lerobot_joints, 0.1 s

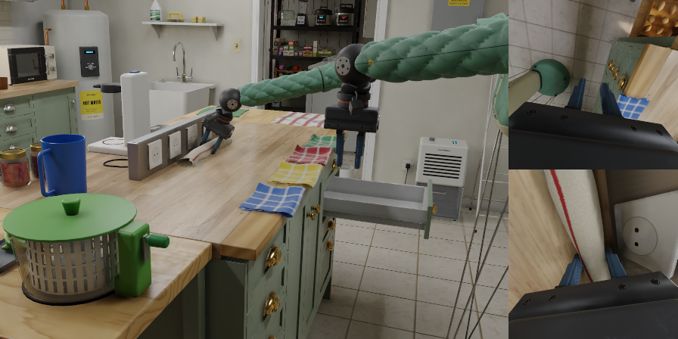R joints 73 4 -85 31 64 -54 -58, 1136 -41 936, 44 2 -90, 90 3 44, 42. L joints 75 96 -85 125 85 -80 -60, 509 575 1110, 0 0 -100, 100 0 0, 28. Torso joints 855. Base. Camera 348 1647 1400, 32 -90 -28, -94 -34 2
{"right_j1.pos": 72.9, "right_j2.pos": 4.0, "right_j3.pos": -85.0, "right_j4.pos": 31.2, "right_j5.pos": 64.5, "right_j6.pos": -54.0, "right_j7.pos": -58.3, "right_grip.pos": 38, "left_j1.pos": 74.5, "left_j2.pos": 95.7, "left_j3.pos": -85.4, "left_j4.pos": 125.4, "left_j5.pos": 84.6, "left_j6.pos": -80.1, "left_j7.pos": -59.6, "left_grip.pos": 26, "t1.pos": 855.3, "forward.pos": 0.0, "left.pos": 0.0, "turn_left.pos": 0.0}

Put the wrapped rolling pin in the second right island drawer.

{"right_j1.pos": 73.2, "right_j2.pos": 4.7, "right_j3.pos": -85.0, "right_j4.pos": 32.6, "right_j5.pos": 64.2, "right_j6.pos": -54.6, "right_j7.pos": -57.6, "right_grip.pos": 32, "left_j1.pos": 74.5, "left_j2.pos": 95.7, "left_j3.pos": -85.4, "left_j4.pos": 125.4, "left_j5.pos": 84.6, "left_j6.pos": -80.1, "left_j7.pos": -59.6, "left_grip.pos": 26, "t1.pos": 855.3, "forward.pos": 0.0, "left.pos": 0.0, "turn_left.pos": 0.0}
